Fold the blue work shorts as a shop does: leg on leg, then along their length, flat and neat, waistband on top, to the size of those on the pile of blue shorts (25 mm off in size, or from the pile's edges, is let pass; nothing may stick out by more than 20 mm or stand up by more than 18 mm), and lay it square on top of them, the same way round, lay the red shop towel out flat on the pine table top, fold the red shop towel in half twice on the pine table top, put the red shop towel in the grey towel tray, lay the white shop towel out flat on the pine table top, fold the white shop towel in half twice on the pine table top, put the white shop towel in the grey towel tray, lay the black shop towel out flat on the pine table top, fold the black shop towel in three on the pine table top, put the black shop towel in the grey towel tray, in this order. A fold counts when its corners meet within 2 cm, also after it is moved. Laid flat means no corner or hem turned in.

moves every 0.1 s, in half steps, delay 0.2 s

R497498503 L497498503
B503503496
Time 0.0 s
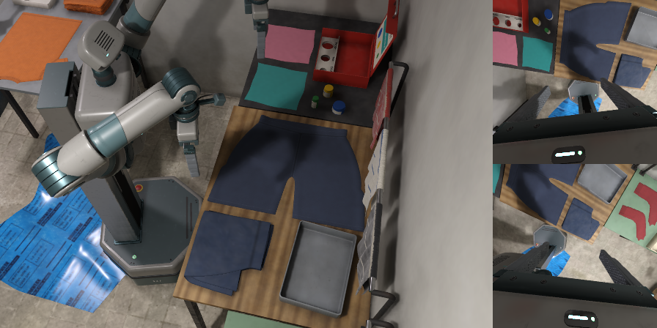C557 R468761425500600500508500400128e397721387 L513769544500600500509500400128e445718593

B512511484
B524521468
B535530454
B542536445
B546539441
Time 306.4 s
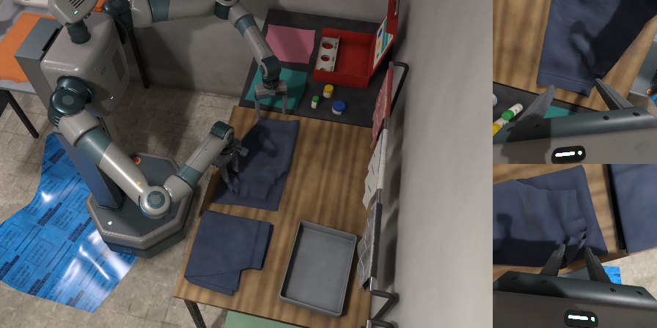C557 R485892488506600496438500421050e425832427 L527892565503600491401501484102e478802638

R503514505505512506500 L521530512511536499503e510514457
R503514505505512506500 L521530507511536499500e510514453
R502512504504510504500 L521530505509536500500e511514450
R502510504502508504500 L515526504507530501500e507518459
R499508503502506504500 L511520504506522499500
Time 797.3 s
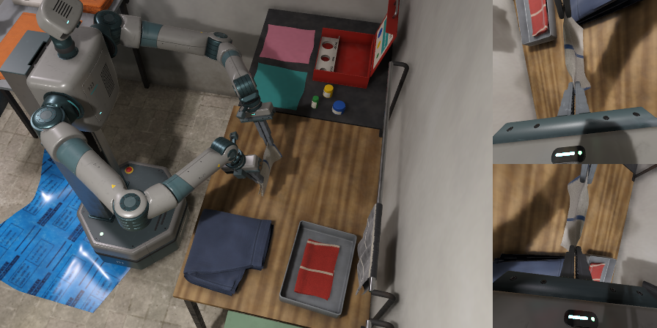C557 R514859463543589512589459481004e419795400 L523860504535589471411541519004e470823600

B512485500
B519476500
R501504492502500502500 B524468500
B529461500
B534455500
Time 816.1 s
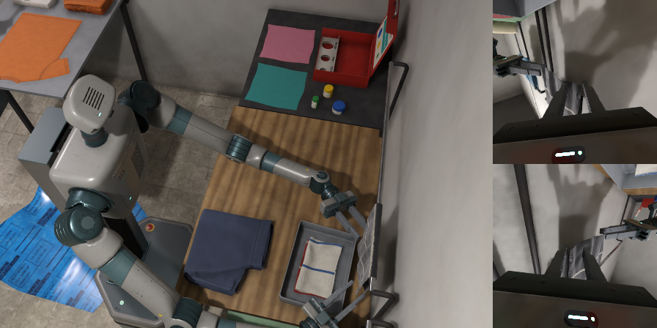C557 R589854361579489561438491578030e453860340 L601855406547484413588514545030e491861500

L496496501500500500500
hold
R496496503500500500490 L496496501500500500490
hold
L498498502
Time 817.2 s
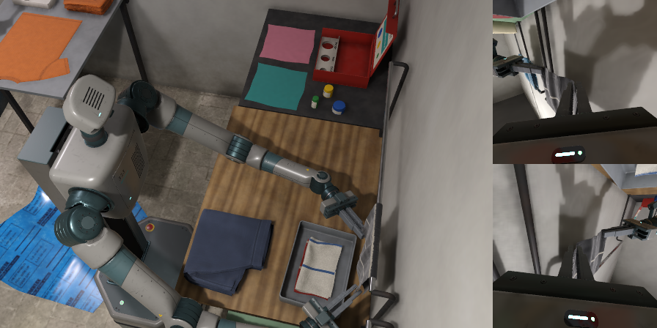C557 R589854361579489561438491578009e453860340 L601855406547484413588513545009e491861500

R496496501500500500495 L496498503500500500495
hold
hold
hold
hold
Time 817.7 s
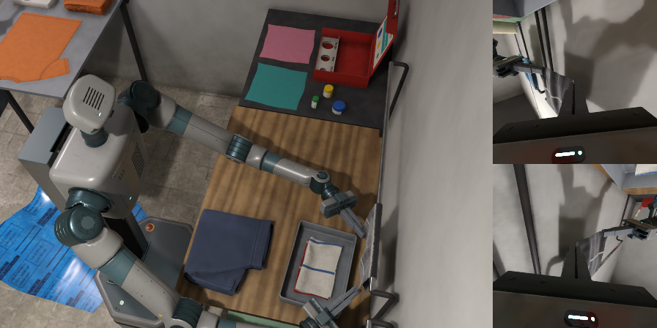C557 R589853361579489561438491578002e453860339 L601855406547484413588513545002e491861500

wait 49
L496494501
hold
hold
hold
L498498502
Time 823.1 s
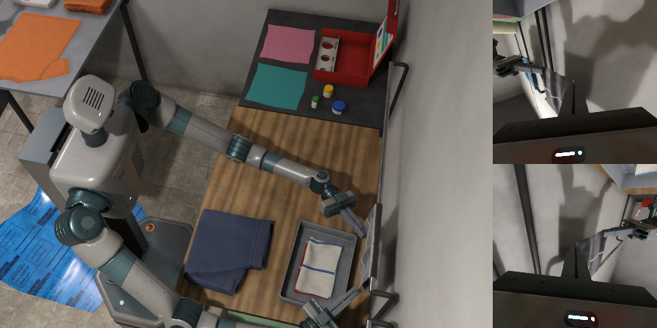C557 R589854361579489561438491578002e453860339 L601855406547484413588513545002e491861500

hold
R490496503500504502500 L489496506500496502500
R477496507503508506500 L475494507501492508500
R457492510504514512500 L453488512502486514500
R437486514506520517500 L435480515500482518500
R431478515508520517500 L427474516499480520500
R436476517508518515500 L431470513498482518500
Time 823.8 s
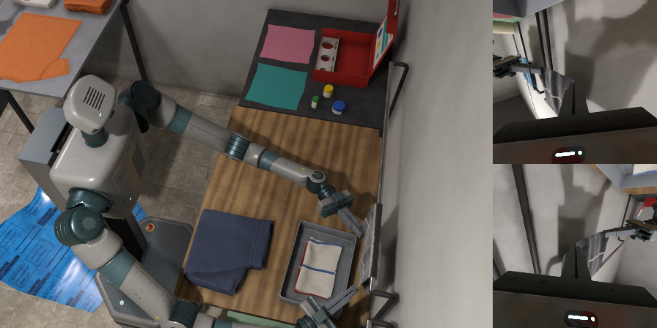C557 R586853362582492556443487581002e443865334 L597854407552487415585517550002e488865511

R445478513508516513500e444468415 L439470512498484514500
R455482510506514511500e458448411 L449476513498486514500
R459484510505512509500e470446423 L457484512500490512500
R461480513507508507500 L463486511500490512500
R463478513507508507500e477510497 L467486510501492510500
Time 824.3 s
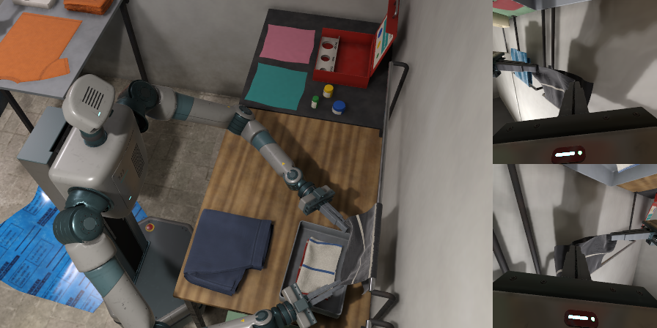C557 R574850364589499545456478587002e430859316 L584849409563493423575528560002e495848533

R466480515505508507500 L469482508501492510500
R465478511503510510500 L465478509502492512500
R455474510504510516500 L453472510502490518500
R443466510505510524500 L441464514505490524500
R435458511506508529500 L433456515508492529500
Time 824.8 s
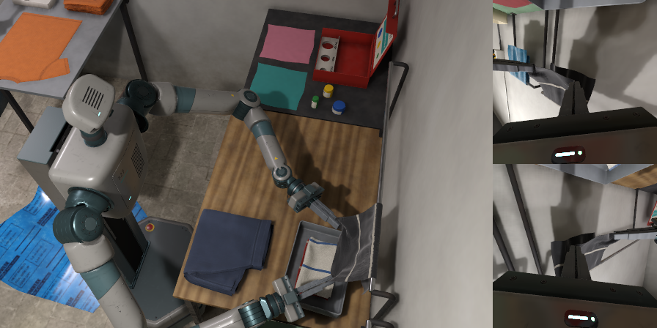C557 R567846367592503539463473589002e425866320 L577846411569499427569533564002e499837539

R431452511506506533500 L432450517510496533500
R433446511505504534500 L431446515511500535500
R433442513505502536500 L433444515511500535500
R435438513505500536500e538446465 L433440513511500535500
R435434513505500536500e545436462 L435436513511500535500
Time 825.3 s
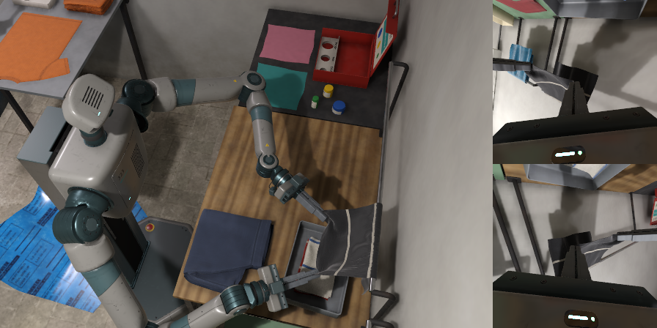C557 R553836369591523535475461589002e425867321 L563835414570519431557544570002e505815545

R437432512505500536500e554428463 L437432512511500535500
R441428512503500536500 L441430514511500535500
R447426511503500536500 L447428513513500535500
R453424510503500536500 L453426512513500537500
R459422510505498536500 L459422510511502537500
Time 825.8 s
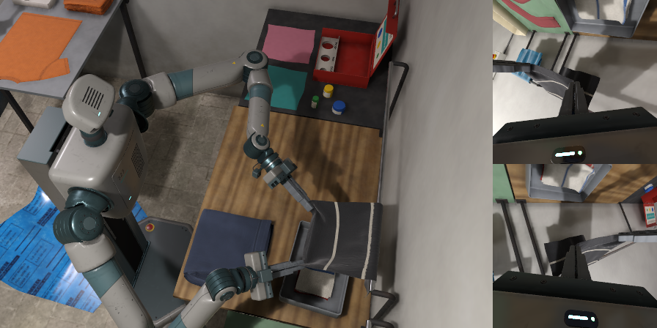C557 R542824371583542536485454588002e435852314 L552823417564538433546551573002e507791547

R463418509507496535500 L463418509509504537500
R467414510509496535500 L465414511507504535500
R469412512509496535500 L469412510507504535500
R474410514509496535500e563388502 L471410512505504536500
R476410513508494533500e547376492 L473410512505506536500
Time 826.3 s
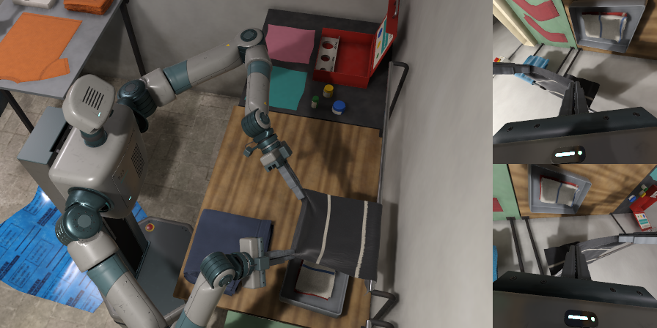C557 R534807373570560540496448585002e450832312 L545807419550558436534555576002e504768547

R477410511508494533500e530364480 L475410511505506534500
R479410511508494531500e519360479 L477410509506506531500
R483406510508496531500e512358482 L483408508506506531500
R489410510508496529500e509366491 L487412508506504529500
R493424507507498523500e508390499 L491426507503504526500e501478478
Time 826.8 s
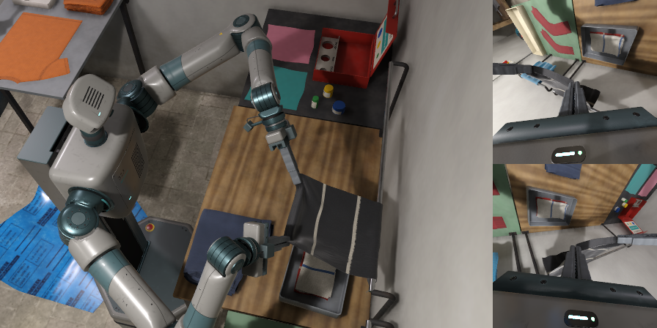C557 R530789375552572546506443582002e457805309 L540789421533570437523559578002e501756545

R497446504504498518500e509428507 L493446505502504518500e505484475
R496468503 L495470505501502510500e506496483
hold
hold
hold
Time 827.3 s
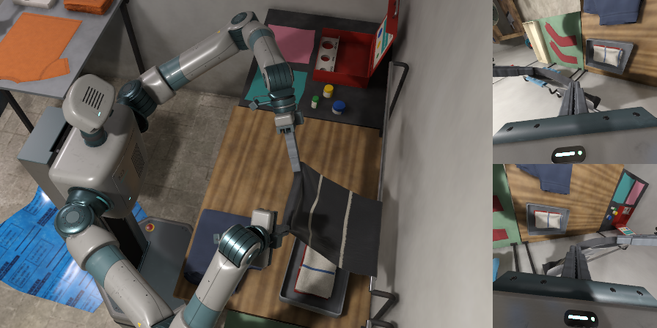C557 R529777376540577549513442580002e458789309 L539777422520576438516560579002e501752541

hold
hold
hold
R498500502 L498500500
hold
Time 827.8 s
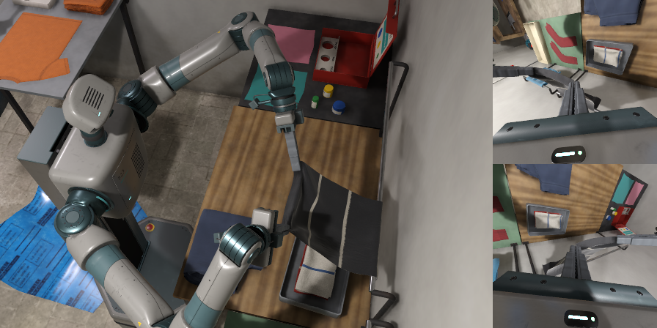C557 R529777376540577549513442580002e458789309 L539777422520576438516560579002e501752541

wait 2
L498498502
hold
B494501500
B480502500
B464503500
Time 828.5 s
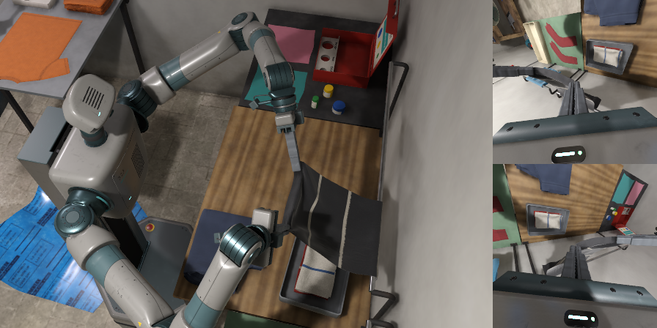C557 R529777376540577549513442580002e458789310 L539777422520576438516560579002e500752541

B453504500
B451505500
B457505500
B471503500
B488502500
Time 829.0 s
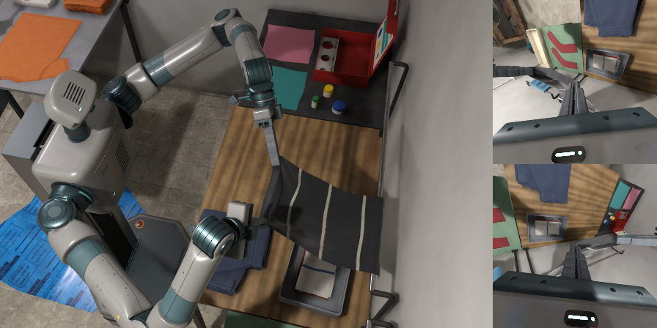C557 R508776383541577549513442580002e437789316 L518776429521576438516560578002e480752548

B500506500
L509504495500500502500 B503515500
B502527500
B500537500
B499546500
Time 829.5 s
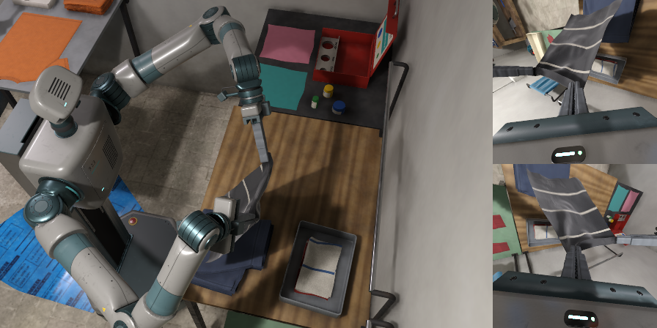C557 R508779386540577550514441580002e436789323 L518778431520577439515559579002e479753554

B498554500
B499560500
B500565500
B501569500
B501571500
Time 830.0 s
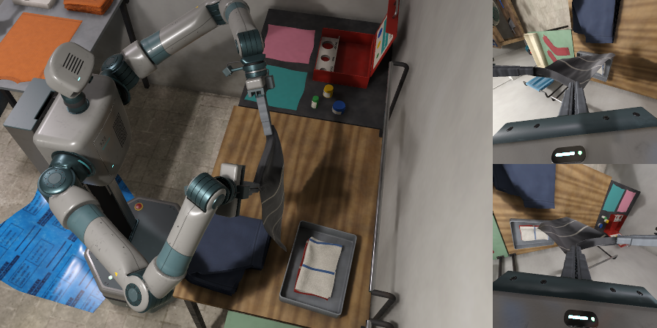C557 R511777414540577549513442580002e442789350 L522777460520576438516560579002e484753582

B500572500
B500571500
B500569500
B500564500
B500559500
